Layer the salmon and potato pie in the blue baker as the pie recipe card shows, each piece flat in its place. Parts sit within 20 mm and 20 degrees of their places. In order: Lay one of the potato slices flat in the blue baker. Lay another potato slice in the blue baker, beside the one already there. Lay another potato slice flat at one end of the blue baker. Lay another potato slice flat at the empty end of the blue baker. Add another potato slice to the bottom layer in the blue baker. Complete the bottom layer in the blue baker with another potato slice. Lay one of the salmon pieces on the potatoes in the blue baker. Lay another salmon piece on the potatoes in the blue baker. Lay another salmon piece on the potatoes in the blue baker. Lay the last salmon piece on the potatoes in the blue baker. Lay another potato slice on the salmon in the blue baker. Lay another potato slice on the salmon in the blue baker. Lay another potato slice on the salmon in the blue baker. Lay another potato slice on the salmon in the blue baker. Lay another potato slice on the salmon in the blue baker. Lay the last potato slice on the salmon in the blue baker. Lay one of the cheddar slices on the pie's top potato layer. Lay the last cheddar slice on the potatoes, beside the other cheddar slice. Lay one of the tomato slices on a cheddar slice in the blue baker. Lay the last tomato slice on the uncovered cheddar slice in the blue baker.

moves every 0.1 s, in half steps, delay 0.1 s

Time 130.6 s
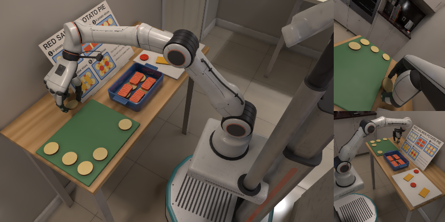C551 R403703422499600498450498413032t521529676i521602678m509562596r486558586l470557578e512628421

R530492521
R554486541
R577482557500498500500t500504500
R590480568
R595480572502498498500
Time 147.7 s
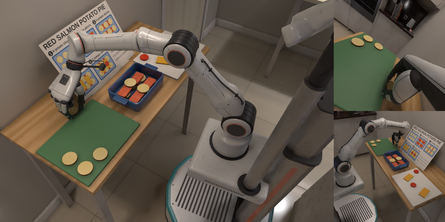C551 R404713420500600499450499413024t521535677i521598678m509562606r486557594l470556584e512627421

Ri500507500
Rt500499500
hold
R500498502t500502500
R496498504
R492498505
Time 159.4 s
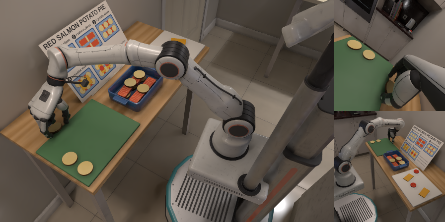C551 R392713398499600499450498414039t521525676i521608678m509562606r486557594l469555584e505633413

R489498509
R487500509
R487500509
R489502509
R495508507
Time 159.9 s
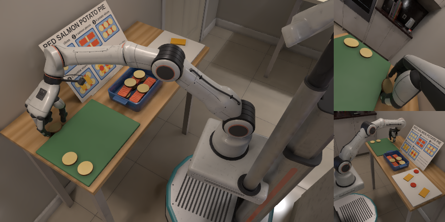C551 R388713400499600499450498414039t521525676i521608678m509562606r486557594l469555584e502637414

R498510502
R502510500
R502506500
hold
hold
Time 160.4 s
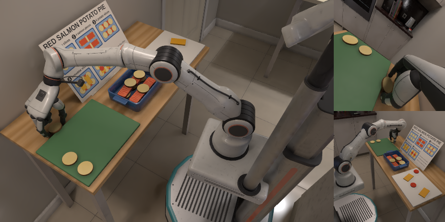C551 R387716401499600499450499414039t521525676i521608678m509562606r486557594l470555584e500639414

Rt500503500i500498500
Rt500505500i500496500
Rt500505500
Rt500504500i500496500
Rt500504500i500496500
Rt500504500
Ri500495500
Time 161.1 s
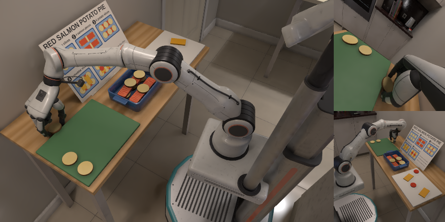C551 R387716401499600499450498414032t521530677i521605678m509562605r486557594l469555584e500639414

hold
Rt501504499m500500499r500500499l501500499
Rt501505499m500500496r500501496l501501497
Rm500499495r500500496l501501496
R502490502m500500495r500500496
R504478502m500500496r500501496l500501497
R506460499m500501497
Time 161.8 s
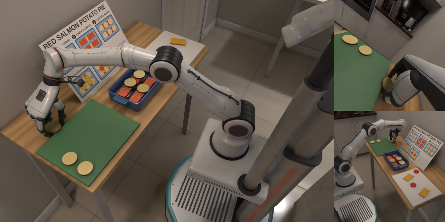C551 R387715401499600499450498414031t521531676i521604678m509561600r486557590l470556581e500639414

R510448497
R515446493
R519454490m500500499
R513474493
hold
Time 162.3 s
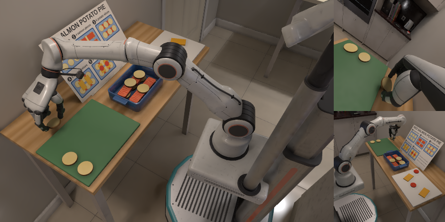C551 R390704399499600499450498414031t521531676i521604678m509562597r486558587l470557579e504634413

hold
Rl500500499
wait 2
R504498502i501496499
hold
R504496502
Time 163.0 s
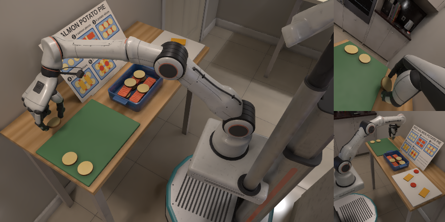C551 R390703399499600499450498414031t521531676i521604678m509562597r486558586l469557578e504634413

hold
hold
hold
R519496514500506500500
R537494531498514502500
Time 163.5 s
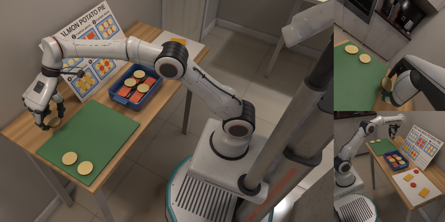C551 R391703399499600499449499414031t521531676i522604678m509562597r486558586l469557578e505633413

R559488549498522504500
R573488558498526504500
R586486569499532506500
R597486578499536506500
R602486581498536504500
